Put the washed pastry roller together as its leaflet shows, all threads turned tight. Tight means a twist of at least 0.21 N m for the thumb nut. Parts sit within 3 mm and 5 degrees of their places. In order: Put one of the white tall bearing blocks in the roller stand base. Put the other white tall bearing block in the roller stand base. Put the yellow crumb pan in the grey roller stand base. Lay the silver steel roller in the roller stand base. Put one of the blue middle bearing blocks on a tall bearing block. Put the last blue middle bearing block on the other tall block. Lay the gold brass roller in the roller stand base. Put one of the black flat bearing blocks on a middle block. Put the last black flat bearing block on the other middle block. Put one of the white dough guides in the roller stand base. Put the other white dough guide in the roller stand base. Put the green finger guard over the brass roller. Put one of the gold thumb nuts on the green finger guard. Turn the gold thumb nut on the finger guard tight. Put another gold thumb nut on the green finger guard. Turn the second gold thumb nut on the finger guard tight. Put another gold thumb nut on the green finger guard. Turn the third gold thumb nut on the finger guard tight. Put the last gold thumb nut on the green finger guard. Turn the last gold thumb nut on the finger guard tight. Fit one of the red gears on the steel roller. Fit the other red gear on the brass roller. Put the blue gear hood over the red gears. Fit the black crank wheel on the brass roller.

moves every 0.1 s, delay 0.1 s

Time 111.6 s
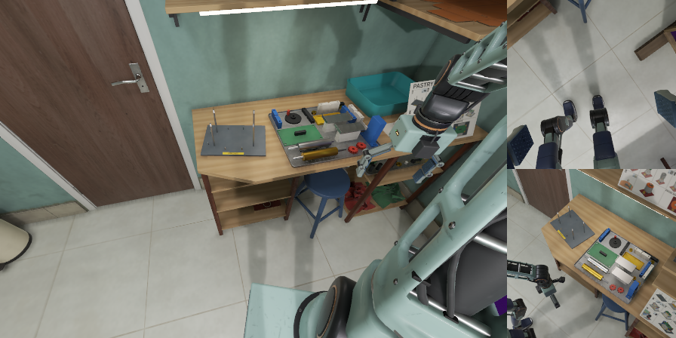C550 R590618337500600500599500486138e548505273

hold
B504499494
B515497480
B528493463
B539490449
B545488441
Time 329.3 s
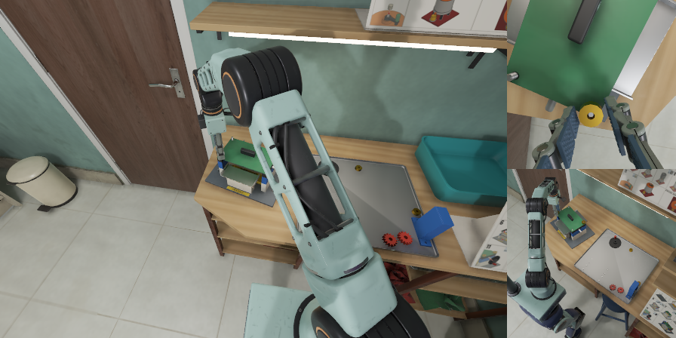C550 R466647391501600501539500408036e500541317

R500500500500446500500
R500500500500445500500
R500500500500446500500
R500500500500446500500
R500500499500445500500
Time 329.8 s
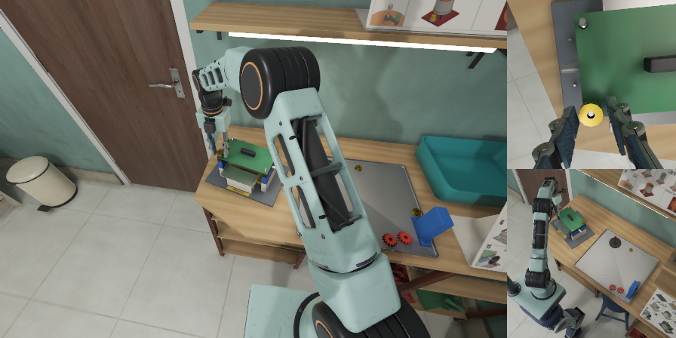C550 R466647391500600501599500487036e506542320

R500500499500445500500
R500500500500445500500
R500500501500445500500
R499499501500445500500
R499499500500446500500
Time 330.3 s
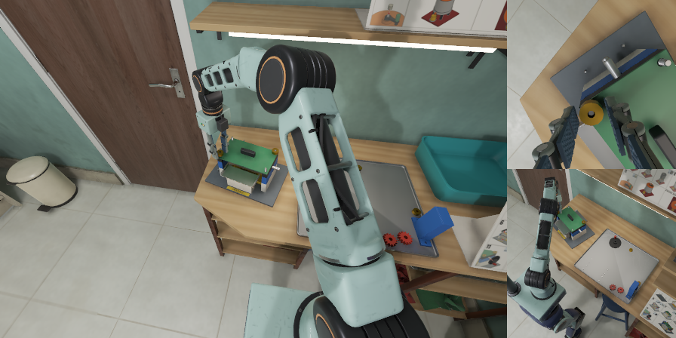C550 R466647391500600501561499579036e513543323

R500500499500445499500
R501501500500446499500
R500500500500445500500
R500500500500445500500
R500500500500446500500
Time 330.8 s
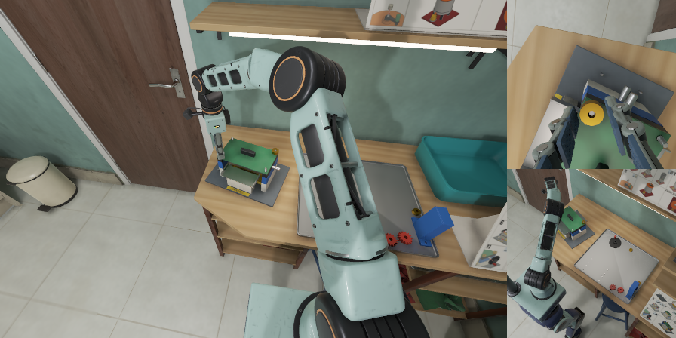C550 R466646391500600501462499593036e518546327

R499500500500445500500
R500500501500446500500
R500500500500446500500
R500500500500446500500e512509506
R500500500500446500500e514513508
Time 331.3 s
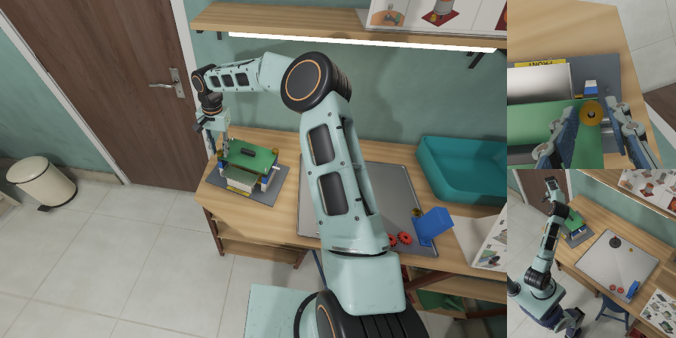C550 R466646391500600501401500514036e524549330

R500500501500450500482
R500500500500470500500
R500500500500494500500
R500500500500523500500
R500500499500545500500
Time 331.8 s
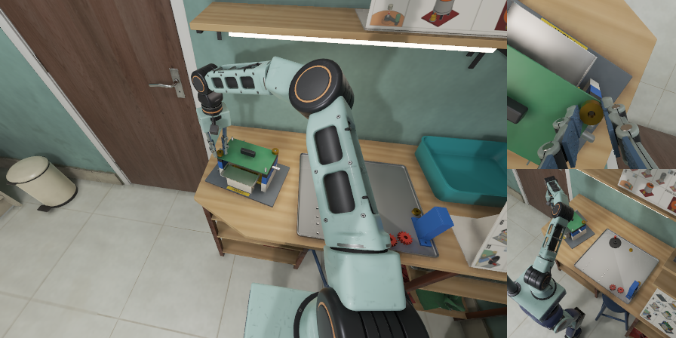C550 R466647391500600500407500464027e528554332

R500500499500553500500
R500501499500555500500
R500501499500554500500e493494496
R500501499500556500500
R500501499500556500500
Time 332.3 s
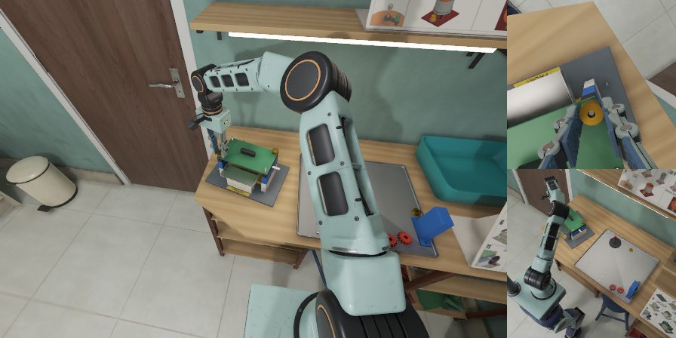C550 R466647391500600501420500559027e523549330

R500501499500555500500
R500501499500554500500
R500501499500555500500
R500501499500556500500
R500501499500555500500
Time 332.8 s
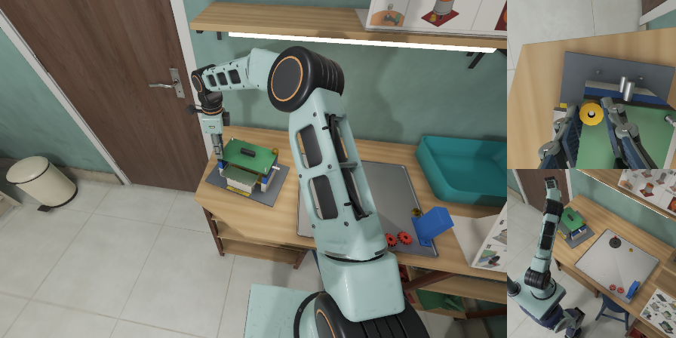C550 R466646391500600501512499599027e518545326

R500501499500554500500
R500501499500555500500
R500502499499554500500
R500502500499554500500e492499496
R500502499500554500500
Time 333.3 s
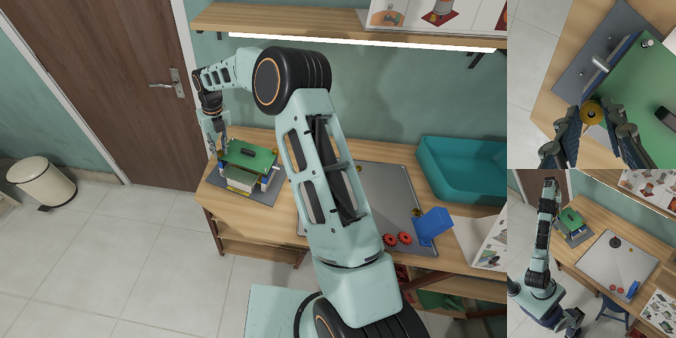C550 R466646391500600501592499540027e511543323

R500502499500555500500
R500502499500555500500
R500502499500554500500
R501502499500555500500
R501502499500555500500
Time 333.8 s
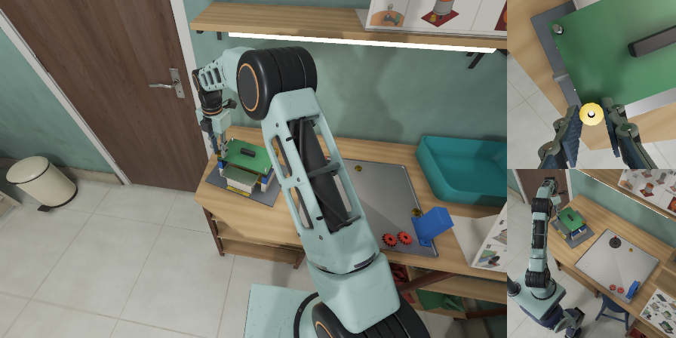C550 R466646391500600501581500441027e505542320

R501502499500554500500
R501502499499555500500
R501502499499556500500
R501502499500555500500
R501502499500555499500
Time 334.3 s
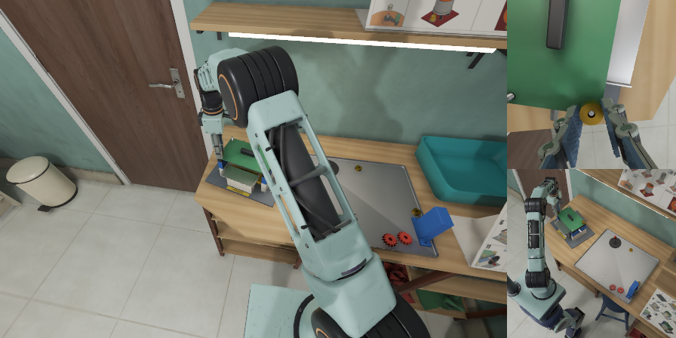C550 R466646391499600501489501401027e499541316

R501502499499554499500
R501503499499555499500
R501503499499552500500
R501503499499532500500
R501502499500510499500
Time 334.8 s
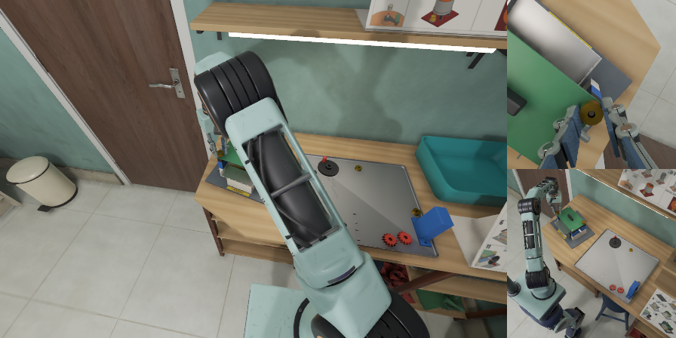C550 R466646391500600501412500453027e492543313

hold
hold
R501502499499499500510
R501502499499494500509
R501502500500474499500
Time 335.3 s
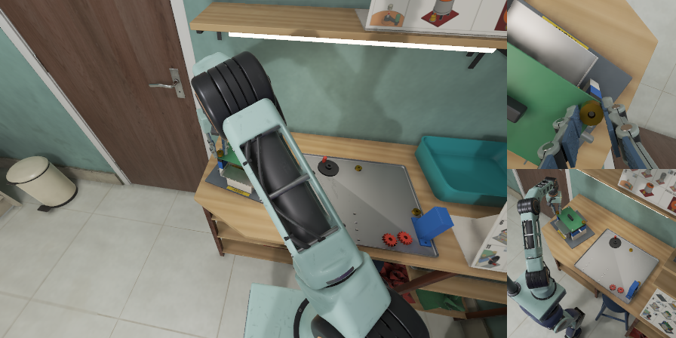C550 R466647391500600501411500455030e491543313

R500500500500455500500
R500499500500447500500
R500499501500445500500
R500500500500446500500
R500500500500445500500
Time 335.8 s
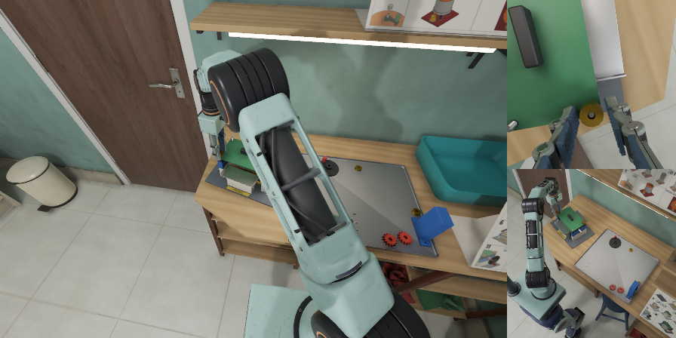C550 R466647391500600501477501403036e496542315

R500500500500445500500
R500500500500445500500
R500500500500446500500
R500500500500446500500
R500500500500445500500
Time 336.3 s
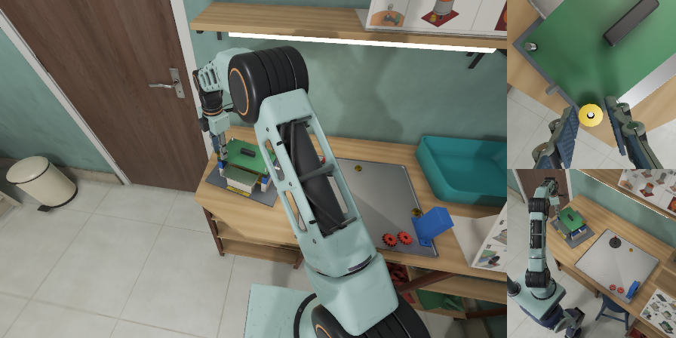C550 R466647391501600501572500431036e502541318

R500500500500445500500
R500500500500445500500
R500500500500445500500
R500500500500445500500
R500500499500445500500
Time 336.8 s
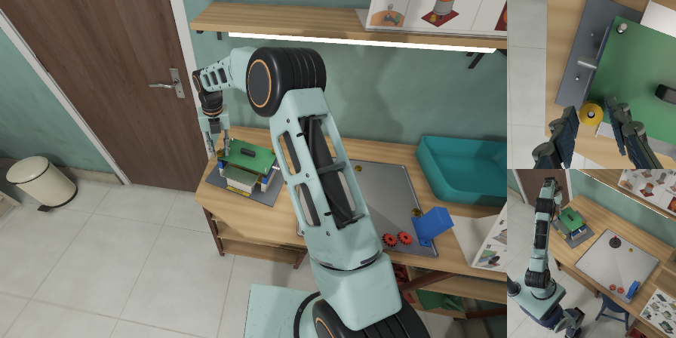C550 R466647391500600501596499528036e509542321

R500500500500445500500
R500500500500445500500
R500500500500446500500
R500500500500446499500
R500500500500446499500e512508507
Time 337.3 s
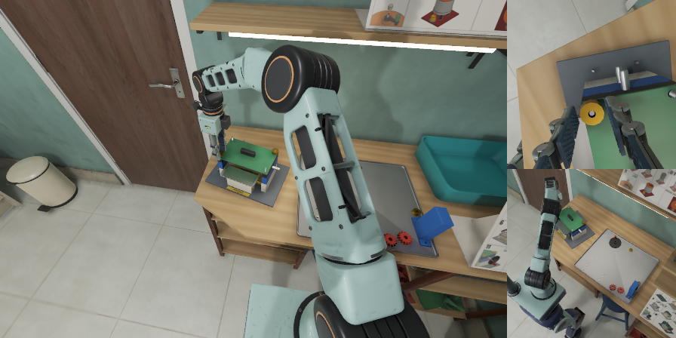C550 R466647391500600501523499597036e515544325

R499500500500446500500
R500500501500445500500
R500499500500445500500
R500500500500446500500
R500500500500445500500
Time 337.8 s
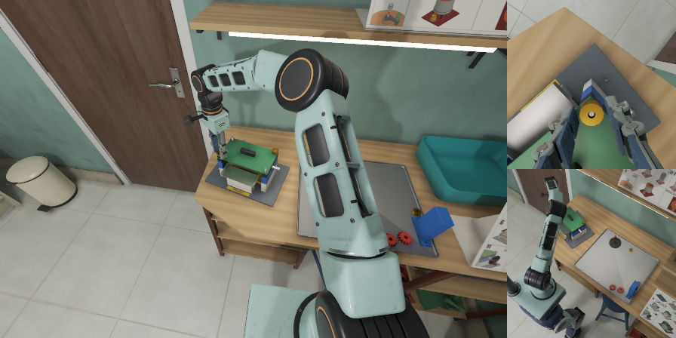C550 R466646391500600501428500569036e521547328

R500500500500446500500
R500500500500446500500
R500500500500445500500
R500500501500448500482
R500500500500470500500
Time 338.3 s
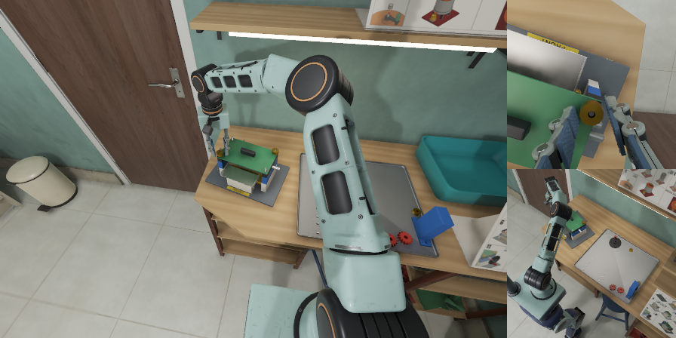C550 R466646391500600501404500473036e526552331

R500500500500496500500
R500500500500523500500e499498499
R500500500500545500500
R500500500500554500500
R500500500500555500500
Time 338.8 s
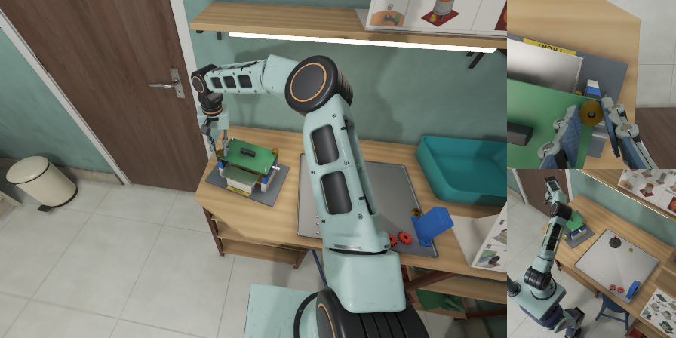C550 R466647391500600500400500502027e526552331

R500500500500554500500
R500500500500554500500
R500500500500555500500
R500501500500555500500
R500501499500555500500e492495495
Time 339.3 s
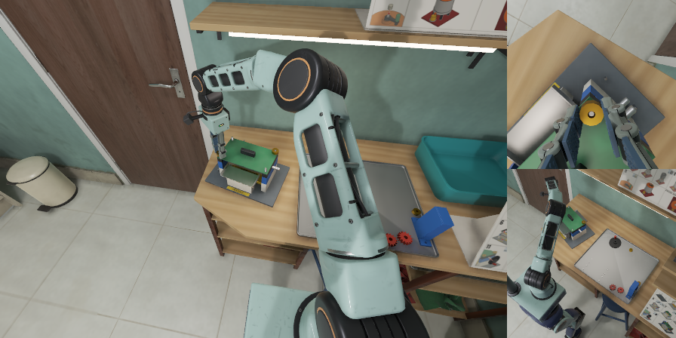C550 R466647391500600500451500587027e520547328

R500501499500555500500
R500501499500554500500
R500501499500554500500
R500501499500554500500
R500501499499554500500
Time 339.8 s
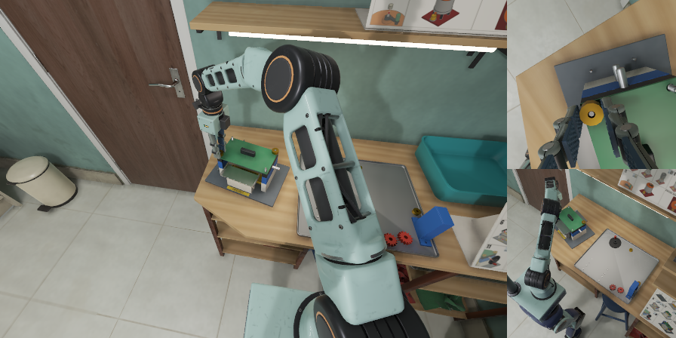C550 R466646391500600501551499586027e515544325

R500501499499555500500
R500501499499554500500
R500501499499554500500
R500501499499555500500
R500501499500556500500
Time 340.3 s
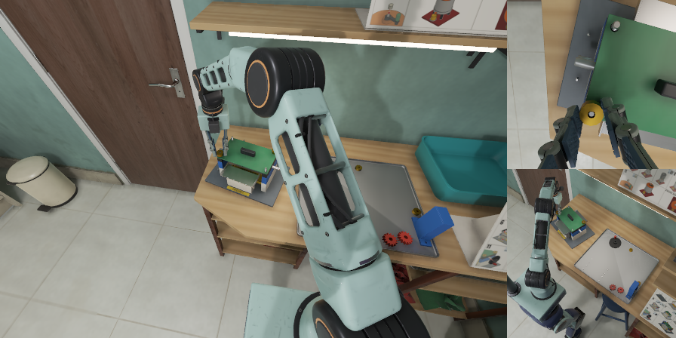C550 R466646391500600501600500500027e508542321

R500502499500555500500
R500502499500555500500
R500502499499555500500
R500502499499555500500e491501496
R500502499500555500500
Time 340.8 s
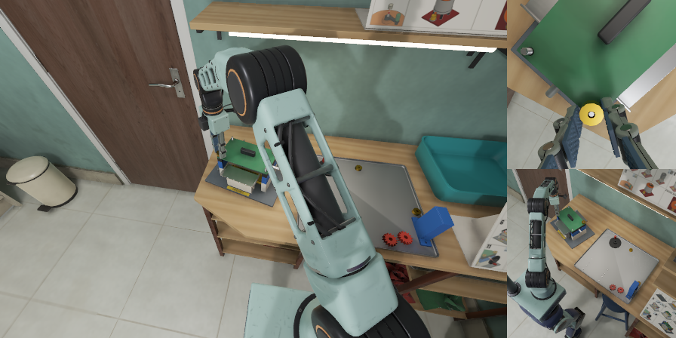C550 R466646391500600501550501413027e501541318

R500502499500554499500
R500502499499554499500
R501502499499554500500
R501502499500555500500
R501502499499556500500
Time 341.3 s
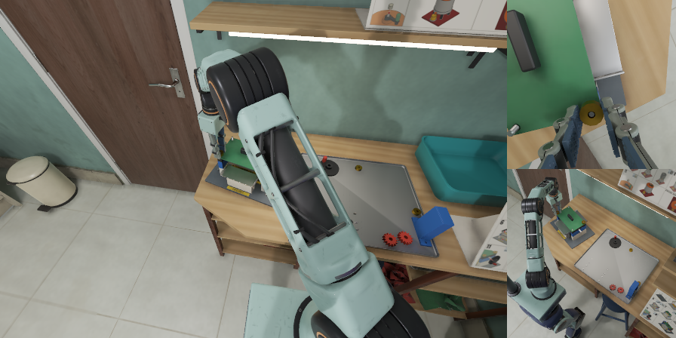C550 R466646391500600501451501413027e495542315

R501502500499552499500
R501502500499532499500
hold
hold
hold
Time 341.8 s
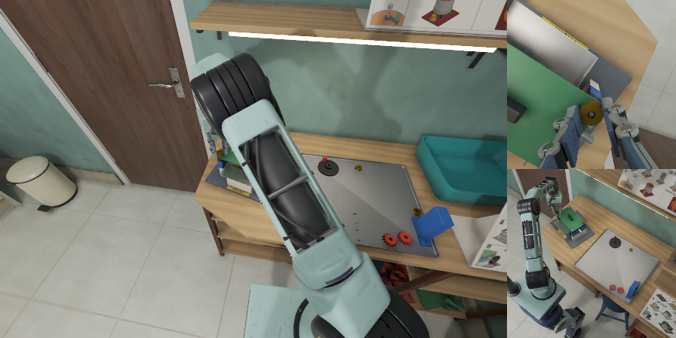C550 R466646391500600501410500456027e491543313

R501502499500499500510
R501502499500494500509
R501501500500474499500
R500499501500455500500
R499499500500446500500
R500500500501445500500
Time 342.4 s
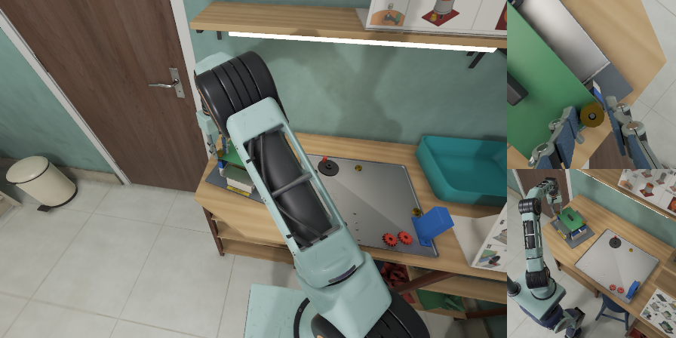C550 R466647391500600500431500427036e493543314

R500500500500445500500
R500500500500446500500
R500500500500445500500
R500500500500445500500
R500500500500444500500
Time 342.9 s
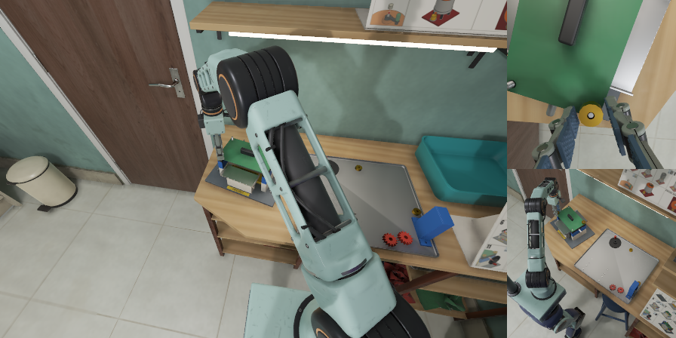C550 R466647391501600501528501404036e499541317

R500500500500446500500
R500499500500445500500
R500499500500446500500
R500500500500445500500e515503509
R500501500500445500500
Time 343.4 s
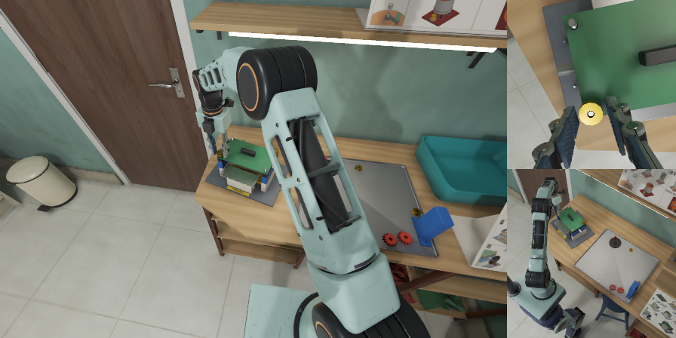C550 R466647391500600501597500476036e506541320

R500500500500445500500
R499500499500446500500
R500500500500446500500
R501500501500445499500
R500500501500446500500
